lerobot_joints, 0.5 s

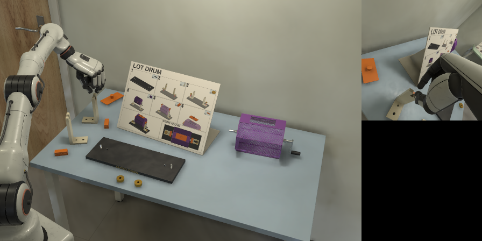R joints -36 55 40 -71 106 61, 740 322 166, -1 -1 -100, 55 -84 0, 0, tips 23 53 172, 25 81 174, 8 62 102, -14 58 91, -31 56 82. Torso joints 414. Base. Camera -356 -853 1116, 68 45 -58, 56 -83 1
{"j1.pos": -35.6, "j2.pos": 55.0, "j3.pos": 40.1, "j4.pos": -70.8, "j5.pos": 106.3, "j6.pos": 61.2, "grip.pos": 0, "thumb_x.pos": 22.6, "thumb_y.pos": 52.6, "thumb_z.pos": 172.3, "index_x.pos": 24.6, "index_y.pos": 81.1, "index_z.pos": 173.9, "middle_x.pos": 7.9, "middle_y.pos": 61.6, "middle_z.pos": 102.2, "ring_x.pos": -14.0, "ring_y.pos": 57.6, "ring_z.pos": 91.1, "little_x.pos": -30.6, "little_y.pos": 56.1, "little_z.pos": 82.3, "t1.pos": 414.2, "forward.pos": 0.0, "left.pos": 0.0, "turn_left.pos": 0.0}

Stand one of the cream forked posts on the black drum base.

{"j1.pos": -35.6, "j2.pos": 55.0, "j3.pos": 40.2, "j4.pos": -70.7, "j5.pos": 106.2, "j6.pos": 61.3, "grip.pos": 12, "thumb_x.pos": 20.7, "thumb_y.pos": 43.1, "thumb_z.pos": 176.5, "index_x.pos": 22.1, "index_y.pos": 92.2, "index_z.pos": 178.3, "middle_x.pos": 7.9, "middle_y.pos": 61.6, "middle_z.pos": 105.2, "ring_x.pos": -14.0, "ring_y.pos": 57.6, "ring_z.pos": 94.1, "little_x.pos": -29.4, "little_y.pos": 55.7, "little_z.pos": 84.7, "t1.pos": 414.2, "forward.pos": 0.1, "left.pos": -0.2, "turn_left.pos": 0.0}
